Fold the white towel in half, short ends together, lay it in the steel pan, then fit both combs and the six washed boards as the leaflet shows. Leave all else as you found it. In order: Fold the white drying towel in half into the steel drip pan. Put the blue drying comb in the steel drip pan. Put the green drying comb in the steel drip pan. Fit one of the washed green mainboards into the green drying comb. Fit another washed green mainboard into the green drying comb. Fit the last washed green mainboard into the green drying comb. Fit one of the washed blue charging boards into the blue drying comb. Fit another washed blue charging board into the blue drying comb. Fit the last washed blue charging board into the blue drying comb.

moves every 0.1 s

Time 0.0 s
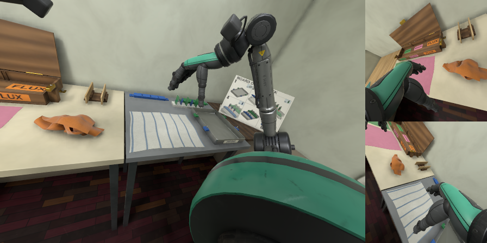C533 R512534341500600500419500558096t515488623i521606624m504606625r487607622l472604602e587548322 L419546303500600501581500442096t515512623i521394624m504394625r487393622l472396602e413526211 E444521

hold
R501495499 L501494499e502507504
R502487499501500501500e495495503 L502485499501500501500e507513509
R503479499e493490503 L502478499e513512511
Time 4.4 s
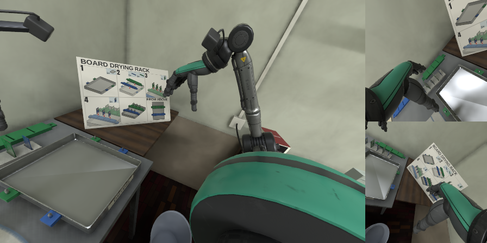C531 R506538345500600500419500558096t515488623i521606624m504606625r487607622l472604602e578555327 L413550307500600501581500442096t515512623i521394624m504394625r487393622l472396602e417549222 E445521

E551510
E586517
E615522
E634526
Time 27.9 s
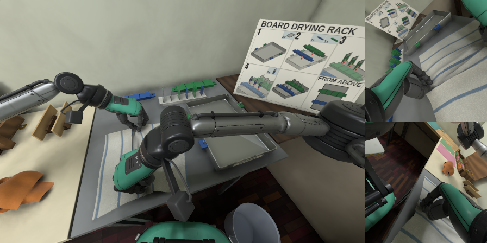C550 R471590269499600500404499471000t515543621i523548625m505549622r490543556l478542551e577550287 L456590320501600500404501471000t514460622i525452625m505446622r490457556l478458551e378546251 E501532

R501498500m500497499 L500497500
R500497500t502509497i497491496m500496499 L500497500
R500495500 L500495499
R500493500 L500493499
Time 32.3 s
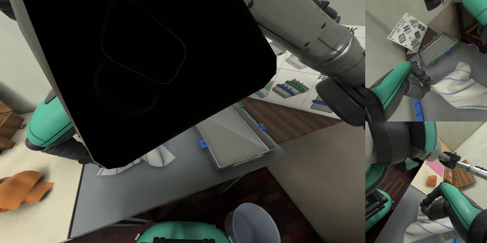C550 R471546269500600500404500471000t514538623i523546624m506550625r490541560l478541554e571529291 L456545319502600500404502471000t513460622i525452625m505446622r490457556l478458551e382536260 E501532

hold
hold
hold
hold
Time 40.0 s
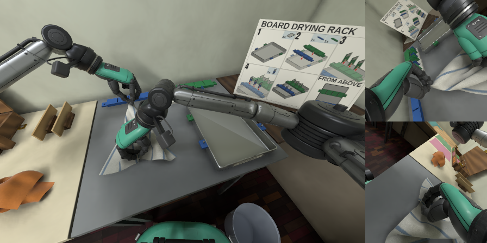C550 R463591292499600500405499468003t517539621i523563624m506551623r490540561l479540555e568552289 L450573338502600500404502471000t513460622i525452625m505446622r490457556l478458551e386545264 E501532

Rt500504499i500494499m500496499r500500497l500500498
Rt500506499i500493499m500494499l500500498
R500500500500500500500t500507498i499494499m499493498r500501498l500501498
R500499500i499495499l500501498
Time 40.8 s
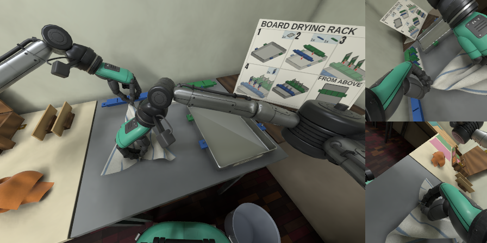C550 R464590292500600500405500468000t517538623i523557624m506549625r490541557l478541551e568552289 L450573338502600500404502471000t513460622i525452625m505446622r490457556l478458551e385545264 E501532

R500498500t500511496
R500498500i499494498
R500497500t499512496m497490495
R500495500i499494498
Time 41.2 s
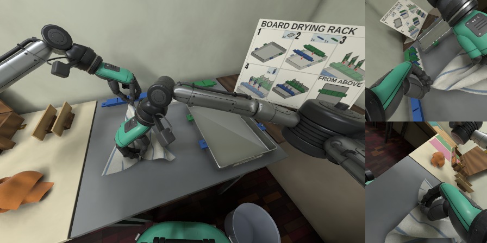C550 R464589293500600500405500468000t517538623i523555624m505548625r490543556l478542551e568551289 L450573338502600500404502471000t513460622i525452625m505446622r490457556l478458551e385545263 E501532

R500493500
R500490500
R500487500
R499487501m502494497
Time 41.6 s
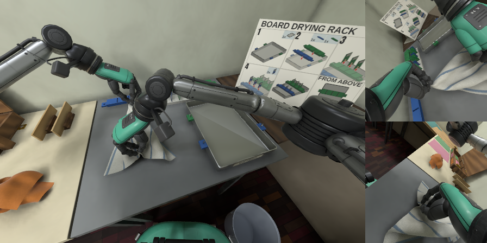C550 R464584293500600500405500468000t517539623i523555624m503545624r490543556l478542551e567550289 L450573338502600500404502471000t513460622i525452625m505446622r490457556l478458551e385545263 E501532

R499488501
R500491500
hold
hold
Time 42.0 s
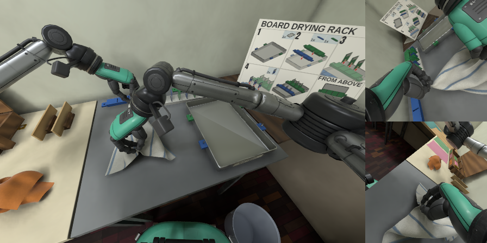C550 R463581293500600500405500468000t518539623i523555624m504545625r490543556l478542551e567548290 L450573338502600500404502471000t513460622i525452625m505446622r490457556l478458551e385545263 E501532

hold
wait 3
R500497499 L500497500
R501493499 L500494499
R501487497 L501489498
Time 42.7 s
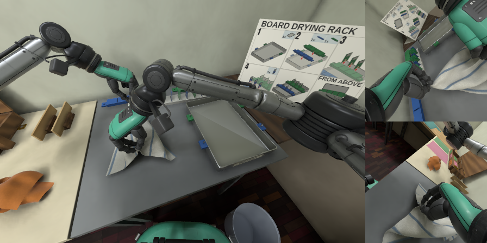C550 R464580293500600500405500468000t518539623i523555624m504545625r490543556l478542551e567548290 L450571338502600500404502471000t513460622i525452625m505446622r490457556l478458551e386544264 E501532

R502481496 L501485498500499501500
R503475494 L501481497
R503472493499500500500e502485502 L502478497
R503470493 L502476496
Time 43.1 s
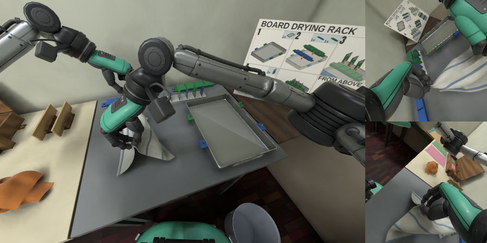C550 R465571291500600500405500468000t518539623i523555624m504545625r490543556l478542551e567543291 L451564337501600500405501470000t513460622i525452625m505446622r490457556l478458551e386542265 E501532

R504470492 L502476496500499501500
R504471490 L503478494
R505472489500501500500 L504479492
R506473487 L504479489
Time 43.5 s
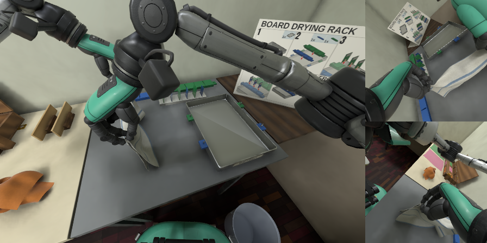C550 R467557286500600500405500469000t518539623i523555624m504545625r490543556l478542551e568537291 L452553334500600500405500469000t513460622i525452625m505446622r490457556l478458551e386539266 E501532

R507475485 L505479486
R508477482 L506480483
R508478481e506487499 L507482482
R508480483 L506484483
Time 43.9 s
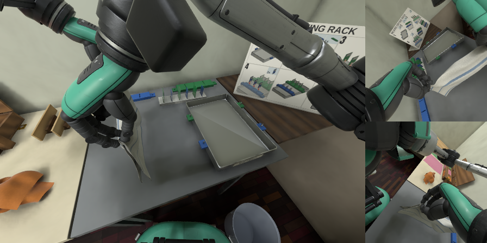C550 R470548280500600500405500469000t518539623i523555624m504545625r490543556l478542551e570532291 L454546328500600501405500469000t513460622i525452625m505446623r490457556l478458551e385537265 E501532

R506484485 L505487486
R504490490 L503491490e498494498
R503494494 L502494494
R501497497
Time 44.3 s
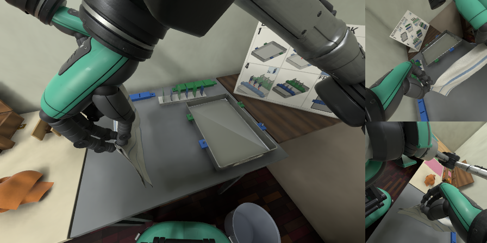C550 R472542275500600500405500469000t518539623i523555624m504545625r490543556l478542551e571529291 L456542323500600500405500469000t513460622i525452625m505446623r490457556l478458551e384535264 E501532

R500498499 L501499499
hold
L500500500500499500500
hold
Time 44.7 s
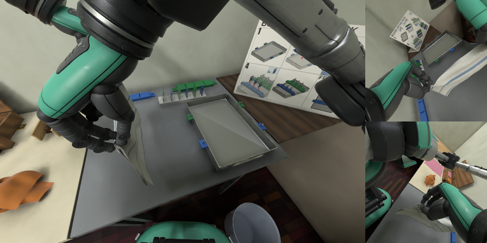C550 R472542275500600500405500469000t518539623i523555624m504545625r490543556l478542551e570529291 L456542323500600500405500468000t513460622i525452625m505446623r490457556l478458551e384535264 E501532

hold
hold
hold
hold
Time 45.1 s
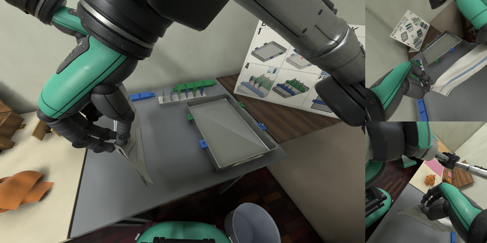C550 R472542275500600500405500469000t518539623i523555624m504545625r490543556l478542551e570529291 L456542323500600500405500468000t513460622i525452625m505446623r490457556l478458551e384535264 E501532

hold
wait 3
R504499501 L504498501
R510498504 L510498503
R519497507 L519497507
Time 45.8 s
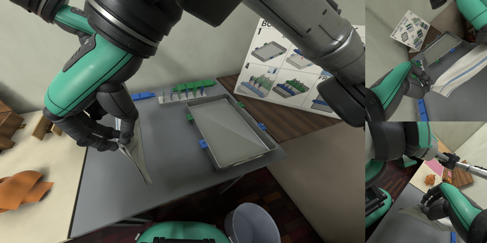C550 R474542276500600500405500469000t518539623i523555624m504545625r490543556l478542551e572529290 L458541324500600500405500468000t513460622i525452625m505446623r490457556l478458551e386534265 E501532

R527496510 L527496511
R535495514 L535495514
R541495517500499500500e532505487 L540494516
R543495517e533504485 L543494517
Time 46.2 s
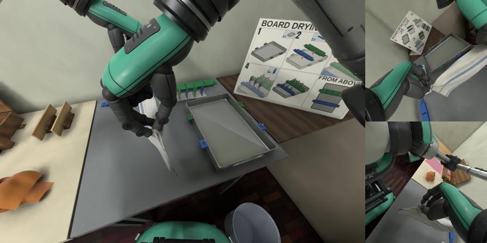C550 R488540282499600500405499468000t518539623i523555624m504545625r490543556l478542551e584532286 L472539330500600500405500468000t513460622i525452625m505446623r490457556l478458551e396533276 E501532

R543495516 L543495516
R542497516 L542497515
R541499515 L541498515e532491518
R540501514 L540501514e531491515
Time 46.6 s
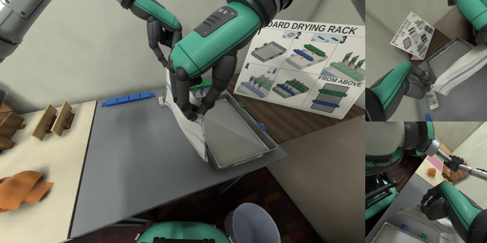C550 R506539289499600500405499468000t518539623i523555624m504545625r490543556l478542551e597535279 L490538337500600499405500468000t513460622i525452625m505446623r490457556l478458551e410530286 E501532

R540503512 L539503512
R537505511 L537506511
R532508510 L533507510
R524509508 L524509508
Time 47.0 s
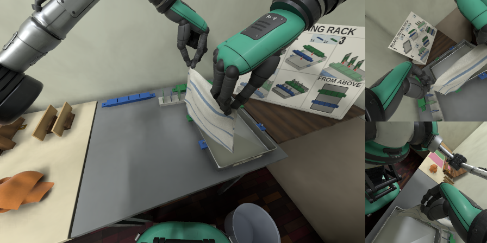C550 R522542294499600500405499468000t518539623i523555624m504545625r490543556l478542551e606539271 L506541342500600499405500468000t513460622i525452625m505446623r490457556l478458551e423529291 E501532

R516510505 L515510505
R508507503 L508508503
R504504501 L504504501
R502502501 L502502500
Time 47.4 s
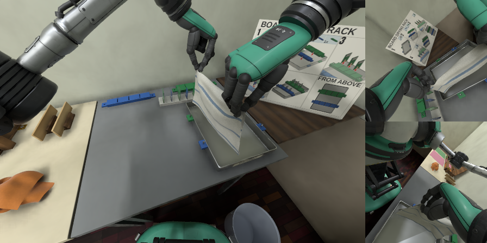C550 R527545296500600500405499468000t518539623i523555624m504545625r490543556l478542551e609540268 L511544344500600500405500468000t513460622i525452625m505446623r490457556l478458551e427530292 E501532

hold
hold
R500499499
L500499500
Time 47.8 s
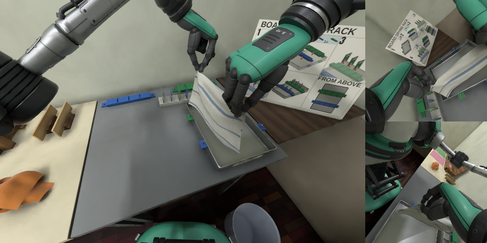C550 R527545296500600500405500468000t518539623i523555624m504545625r490543556l478542551e609540268 L511544344500600500405500468000t513460622i525452625m505446623r490457556l478458551e427530292 E501532

hold
hold
hold
hold
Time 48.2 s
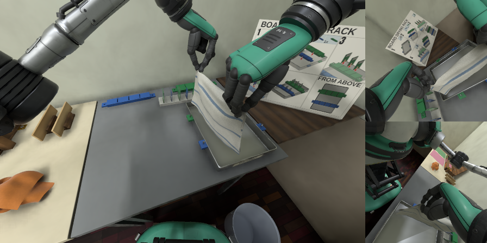C550 R527545296500600500405500468000t518539623i523555624m504545625r490543556l478542551e609540268 L511544344500600500405500468000t513460622i525452625m505446623r490457556l478458551e427530292 E501532

hold
hold
hold
hold
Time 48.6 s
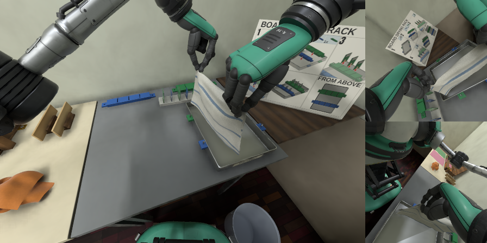C550 R527545296500600500405500468000t518539623i523555624m504545625r490543556l478542551e609540268 L511544344500600500405500468000t513460622i525452625m505446623r490457556l478458551e427530292 E501532

hold
hold
hold
hold
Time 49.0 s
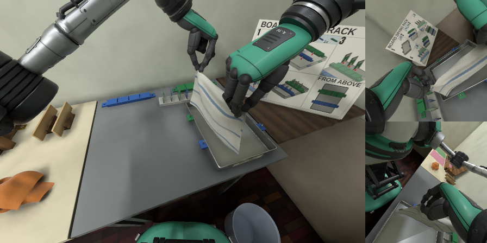C550 R527545296500600500405500468000t518539623i523555624m504545625r490543556l478542551e609540268 L511544344500600500405500468000t513460622i525452625m505446623r490457556l478458551e427530292 E501532

hold
hold
R497502499 L501502500
R494504499 L501505501
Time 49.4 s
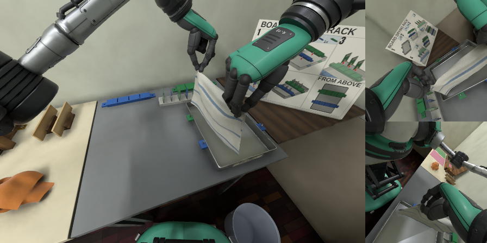C550 R527546296500600500405500468000t518539623i523555624m504545625r490543556l478542551e609540268 L511545344500600500405500468000t513460622i525452625m505446623r490457556l478458551e427530292 E501532

R490508498 L501508501
R487510496 L501511502500501500500
R487511496 L497512500
R489512497501501500500e499501501 L494511498
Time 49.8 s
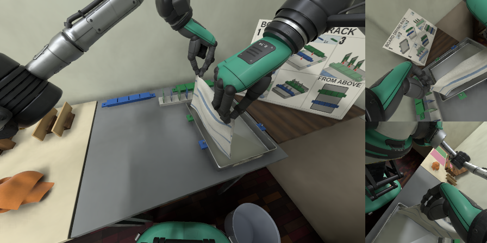C550 R523549295500600500405500468000t518539623i523555624m504545625r490543556l478542551e607542270 L512548345500600500405500469000t513460622i525452625m505446623r490457556l478458551e426532292 E501532

R493513497 L494511498e491504498
R498512498 L497511498
R505511501 L501509500
R513510504 L506510501
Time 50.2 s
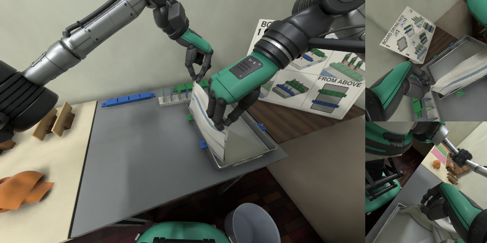C550 R521554294500600500405500469000t518539623i523555624m504545625r490543556l478542551e608543268 L510553344500600500405500469000t513460622i525452625m505446623r490457556l478458551e424534291 E501532

R519509506 L510510503
R522509507 L513512503
R524515507 L516517505
R524522507 L520522506
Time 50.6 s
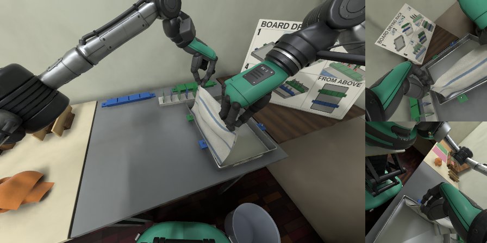C550 R530560297499600500405500469000t518539623i523555624m504545625r490543556l478542551e613545262 L515560346500600500405500469000t513460622i525452625m505446623r490457556l478458551e428537293 E501532

R524525507500500499500 L522524507
R524525508 L523525507
R524526508 L523525507
R524526507 L522525507
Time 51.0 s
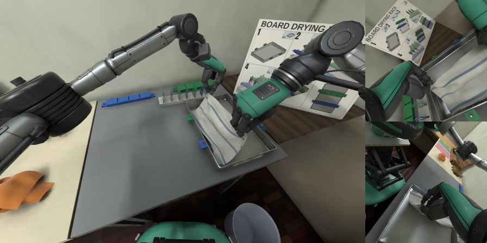C550 R540571301500600500405500469000t518539623i523555624m504545625r490543556l478542551e617547254 L525570349500600499405500469000t513460622i525452625m505446623r490457556l478458551e438540294 E501532

R524526507 L522525507
R524525507 L522524507
R521524506 L520524506e521504499
R518521505 L517522504
